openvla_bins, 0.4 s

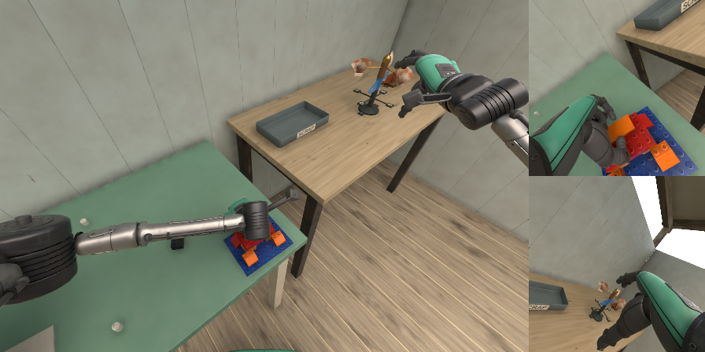R 330 -208 550, 0 3 100, 0 -100 3, 96, tips 15 -12 123, 24 106 124, 7 106 125, -10 40 66, -22 39 60. L -37 138 652, 12 64 76, 54 60 -59, 20, tips 19 -22 107, 18 -70 108, 6 -45 64, -10 -42 58, -21 -41 53. Base. Head 0 43. Camera 621, 0 -68 -73

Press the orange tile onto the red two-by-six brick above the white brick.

128 128 128 128 128 128 255 128 128 128 128 128 128 128 128 128 128 128 128 128 128 128 128 125 125 128 128 128 74 126 131 127 127 124 127 128 129 135 128 128 133 128 129 131 128 128 128 128 128
